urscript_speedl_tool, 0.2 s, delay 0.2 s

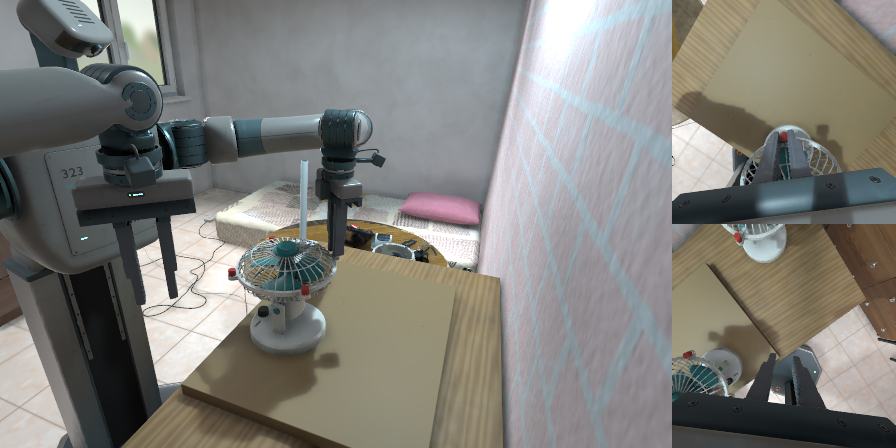R -243 314 451, 0 100 0, -91 0 -41, 30. L 12 394 746, 0 100 0, 41 0 -91, 14. Base. Camera 611, 1 41 91, 100 -3 0

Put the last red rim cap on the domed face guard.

speedl(in_tool([0.000, 0.000, 0.000, 0.00, 0.00, 0.00]), a=5) # right
rq_move(196) # right
speedl(in_tool([0.000, 0.000, 0.000, 0.00, 0.00, 0.00]), a=5) # left
rq_move(255) # left
set_base([0.000, 0.000, 0.00])
